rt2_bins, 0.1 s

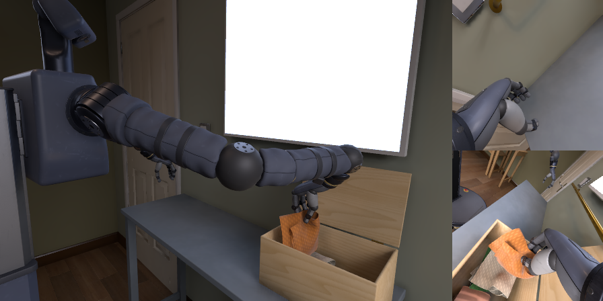R 479 -542 195, 9 0 -100, 15 99 1, 0, tips 18 42 123, 21 58 126, 4 55 125, -13 50 122, -27 52 109. L 580 240 153, 6 -2 -100, -94 34 -7, 51, tips 15 -14 124, 21 -80 126, 4 -80 126, -13 -80 121, -28 -82 109. Camera -224 -815 506, 77 62 -15, 63 -77 1

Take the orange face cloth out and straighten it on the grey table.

0 128 129 131 127 128 129 255 128 128 128 128 128 128 128 128 128 128 128 128 128 128 128 128 128 128 128 128 128 120 128 128 128 128 128 128 128 128 128 128 128 128 128 128 128
